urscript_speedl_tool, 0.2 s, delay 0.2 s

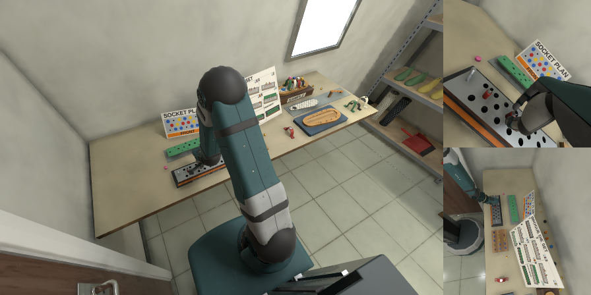R -110 771 498, -1 100 2, -46 -2 89, 8, tips 15 31 124, 15 63 125, 7 45 68. Base. Head -23 52. Camera 1621, 0 79 62, 100 0 0

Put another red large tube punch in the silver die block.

speedl(in_tool([-0.172, 0.035, -0.079, -0.01, 0.00, 0.37]), a=5)
rq_move(231)
set_thumb([-0.001, -0.007, 0.000])
set_index([0.000, 0.000, 0.000])
set_middle([0.002, -0.001, 0.010])
set_base([0.000, 0.000, 0.00])
set_head([0.00, 0.00])
